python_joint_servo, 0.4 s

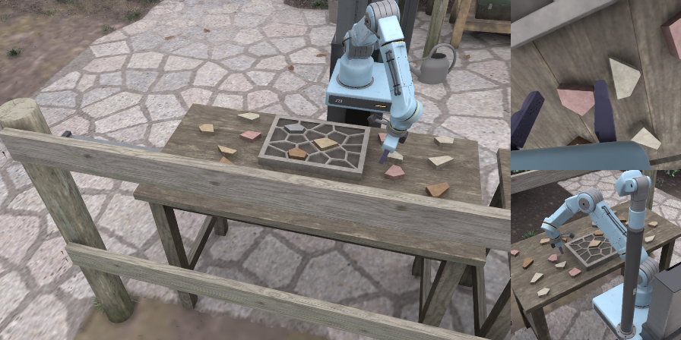R joints -17 44 11 93 -36 64 -62, 554 187 83, -8 -20 -98, -99 13 6, 64. Torso joints 520. Base. Camera 1862 172 1184, -68 -26 -69, -30 95 -6
arm.servo_j([-0.294, 0.766, 0.185, 1.624, -0.635, 1.114, -1.085])
arm.gripper.move(0.064)
torso.move(0.520)
base.move(0.000, 0.000, 0.000)

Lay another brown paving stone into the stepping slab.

arm.servo_j([-0.339, 0.961, 0.323, 1.239, -0.696, 1.246, -1.482])
